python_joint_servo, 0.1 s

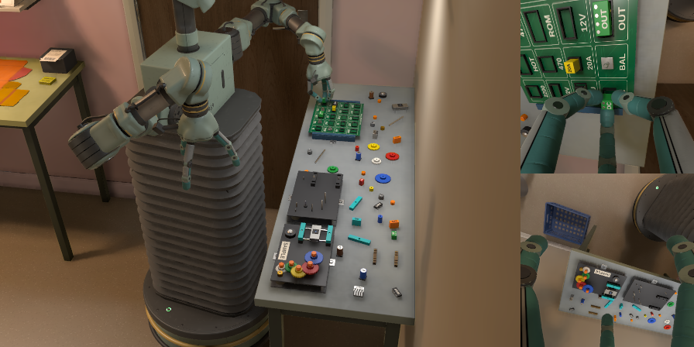R joints 170 77 -131 113 -135 165 52, 285 -443 321, 0 0 -100, 0 100 0, 142, tips 0 -82 147, 71 41 147, -71 41 147. L joints 96 93 -103 134 -132 94 -129, 320 432 48, 18 3 -98, -79 -59 -16, 13, tips 0 15 146, 13 -7 146, -12 -7 146. Torso joints 341. Base. Camera 905 -1489 1164, -33 74 -59, 92 38 -4
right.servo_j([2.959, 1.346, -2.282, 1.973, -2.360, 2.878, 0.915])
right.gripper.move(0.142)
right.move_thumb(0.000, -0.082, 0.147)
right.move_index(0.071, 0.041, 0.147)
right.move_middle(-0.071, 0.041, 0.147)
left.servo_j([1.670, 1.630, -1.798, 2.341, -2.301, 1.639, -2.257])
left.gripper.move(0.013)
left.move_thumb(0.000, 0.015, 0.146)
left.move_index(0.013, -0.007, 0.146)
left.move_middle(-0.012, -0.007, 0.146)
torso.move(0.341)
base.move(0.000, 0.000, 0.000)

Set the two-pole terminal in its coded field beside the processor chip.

right.servo_j([2.958, 1.345, -2.281, 1.972, -2.359, 2.877, 0.915])
left.servo_j([1.660, 1.607, -1.805, 2.326, -2.303, 1.647, -2.225])
left.gripper.move(0.000)
left.move_thumb(0.000, 0.009, 0.143)
left.move_index(0.006, -0.003, 0.143)
left.move_middle(-0.007, -0.004, 0.144)
